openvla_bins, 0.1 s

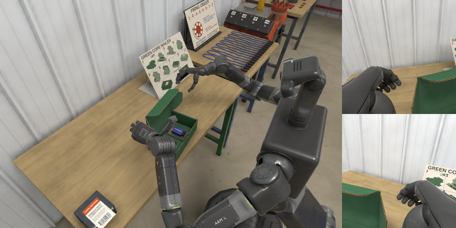R 68 -150 1222, -51 81 30, -81 -57 16, 62, tips 15 8 124, 21 86 125, 4 85 125, -13 86 122, -27 88 109. L -104 71 1004, 3 12 99, 86 50 -9, 63, tips 15 -8 124, 21 -86 125, 4 -86 125, -13 -86 122, -28 -87 109. Base. Camera 1796, 0 -71 -71

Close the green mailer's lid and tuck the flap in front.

126 126 130 142 118 113 167 128 128 128 128 128 128 128 128 128 128 128 128 128 128 128 124 127 128 118 133 147 167 128 128 128 128 128 128 128 128 128 128 128 128 128 128 128 128 128 128
